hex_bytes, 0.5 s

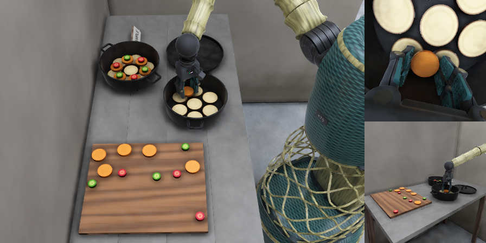R 21 1143 1102, 1 100 0, -88 1 -48, 51. Base. Camera 1993, 0 78 63, 100 0 0

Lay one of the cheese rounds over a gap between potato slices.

7FA80180080080080074E800800800
